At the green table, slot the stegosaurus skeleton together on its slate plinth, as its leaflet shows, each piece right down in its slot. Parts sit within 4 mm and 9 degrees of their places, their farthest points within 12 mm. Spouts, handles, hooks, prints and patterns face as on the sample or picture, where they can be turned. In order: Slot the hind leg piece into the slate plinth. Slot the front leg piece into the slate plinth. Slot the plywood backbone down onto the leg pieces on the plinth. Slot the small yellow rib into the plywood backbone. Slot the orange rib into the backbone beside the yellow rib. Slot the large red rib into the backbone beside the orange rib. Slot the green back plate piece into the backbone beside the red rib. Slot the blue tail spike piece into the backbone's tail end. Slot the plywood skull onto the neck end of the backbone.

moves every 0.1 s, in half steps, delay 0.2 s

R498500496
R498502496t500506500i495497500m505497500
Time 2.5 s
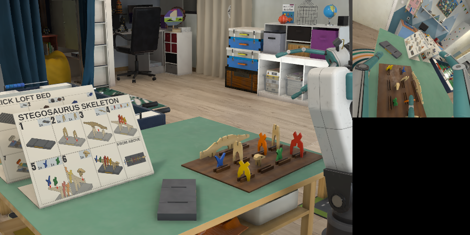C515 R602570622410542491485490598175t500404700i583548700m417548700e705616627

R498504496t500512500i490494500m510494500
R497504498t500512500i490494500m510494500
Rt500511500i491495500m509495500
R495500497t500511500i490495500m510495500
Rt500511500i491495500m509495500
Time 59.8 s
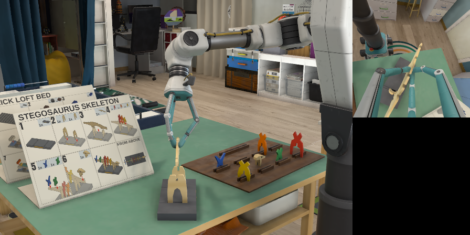C515 R503603553496583445400498505000t500492698i504505697m497505698e594529607

hold
R496504502502500501500
hold
hold
R497502500
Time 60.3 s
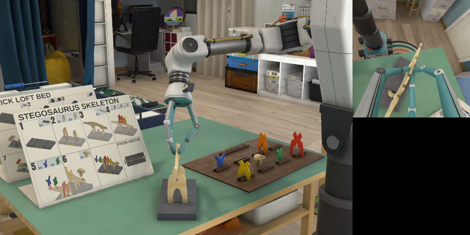C515 R503606553495583445400498506000t500492698i504505697m497505698e594532606

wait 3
R496512502503502500500
R495520504506502502500
R495526504506502502500
R496526502
R497526500
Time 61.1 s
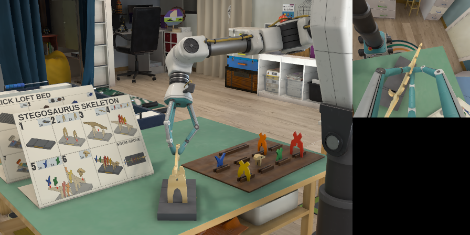C515 R503608553494584447400498507000t500492698i504505697m497505698e594532606

R497524498
R497524498
R498524496
R497526498
R497524498
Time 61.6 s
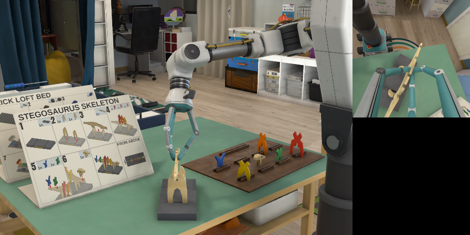C515 R503612553494585448400497507000t500492698i504505697m497505698e594534606

R496520499
R497514500
R497514500501500498500
hold
hold
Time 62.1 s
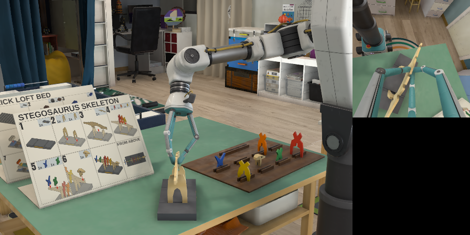C515 R503614553494585447400497507000t500493697i504505697m497505698e594535605

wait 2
R494508501t500518493i479486489m522485488
R492504501t500501500i500500501m500500501
Rt500499500m499500500
R494504501t500499500i501500500m499500500
R496498499506500499500t500499499i501500499m499500499
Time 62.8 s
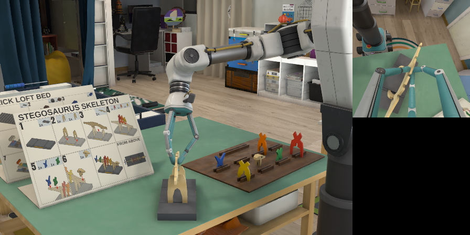C515 R502614553494585448400497507003t500491698i505506698m496506699e593535605

R497490498513500499500t500499499i502501499m499501499
R495482497523500499500t500494500i506502500m493503500
R495476494531500498500t500492501i507502501m492502500e491446513
R493474493536500494500t500495502m493501501
R489474492540500492500t500499501i503501501
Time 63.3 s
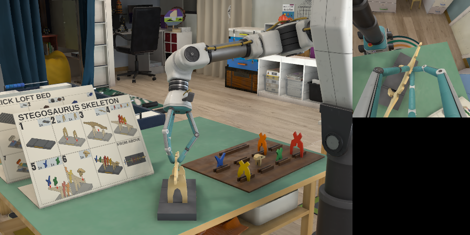C515 R502612553494589455400497507014t500485698i510508698m491508699e592531605

R485482490541498487500t500501501i502500501m498500501
R481488489542496486500
R480496490539496484500
R479500492536496484500
R482504494528496485500
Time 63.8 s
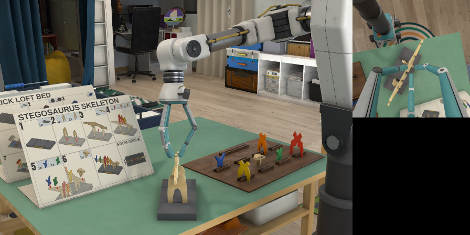C515 R501608553500598479400502506022t500482700i515508699m485508700e582521601

R483504496521496488500
R490504497513498492500
hold
hold
hold
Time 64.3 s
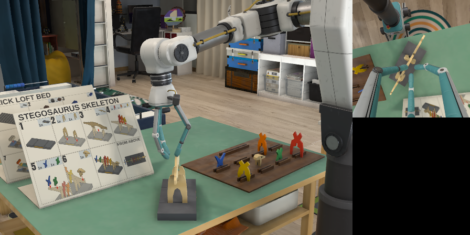C515 R498608553510599498401510504022t500482700i515508699m485508700e570517591

hold
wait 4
R496506499
hold
hold
hold
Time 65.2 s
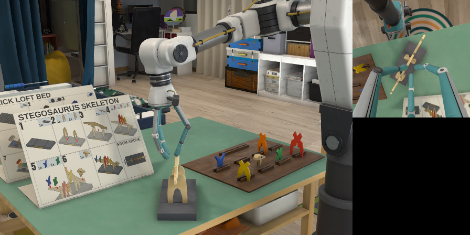C515 R499608553511599500401511504022t500482700i515508699m485508700e570517591

R494510501
R493516500
R493522500
R496522499
R497522500
R497526500
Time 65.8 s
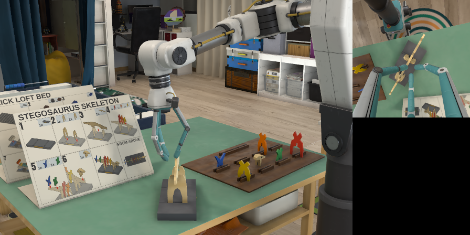C515 R498610553511599500401511504022t500483699i515508699m485508700e569518590

R496532502
R497536500
R497540500
R497544500t500498503e512508514
R497544500e516510516
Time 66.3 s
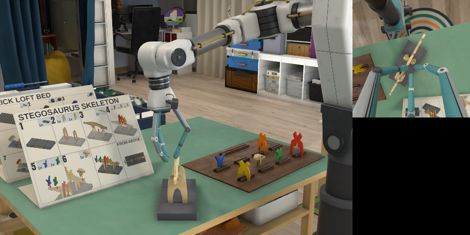C515 R498610553511599500401511504021t500484698i515508699m485508700e569518589

Rt500497504e519510518
Rt500496505
R496544499
hold
Rt500496505
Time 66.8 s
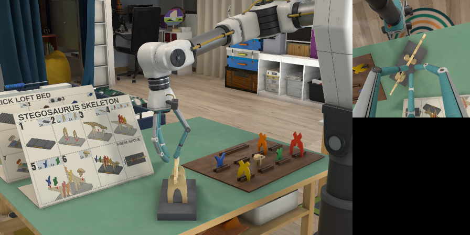C515 R498610553512599500401512504020t500485697i515508699m485508700e568518588

hold
hold
Rt500497504
hold
hold
R497520508498500503500
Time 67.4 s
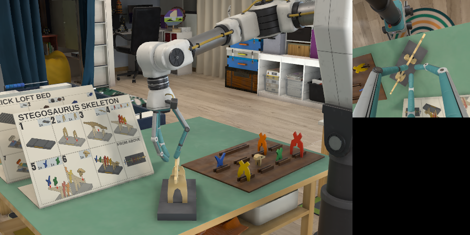C515 R498610553513599501401513504021t500483699i515508699m485508700e567518588

R497498518499500502500
R499494536
R500496552
R503498564499500504500t500500499
R503500568t500501498
R501506567498498503500t500502497
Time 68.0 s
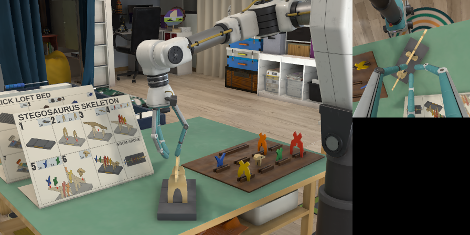C515 R498609558513599500401513504023t500480703i515508699m485508700e569517590

R499512560e534494532
R499524543499498502500e525500523
R499530526
R496526512
hold
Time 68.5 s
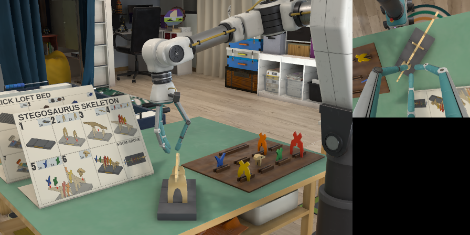C515 R499611571511599499401511503022t500482700i515508699m485508700e575517596

hold
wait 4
R499512504
R501518506
R501524506
R499522504
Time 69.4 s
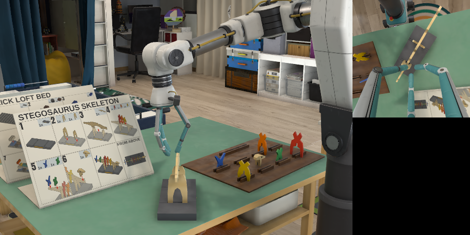C515 R499613572511599499401511503022t500482700i515508699m485508700e575519596

R497522500
R497524498
R498528496
R499530494
R497536493
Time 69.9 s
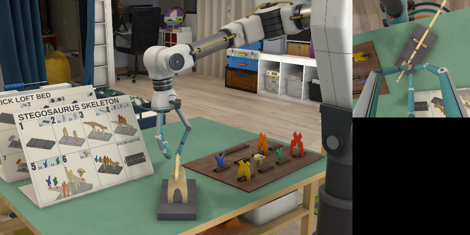C515 R499616573511599500401511503021t500483699i515508699m485508700e575520596

R497540493t500498502
hold
Rt500497504
hold
hold
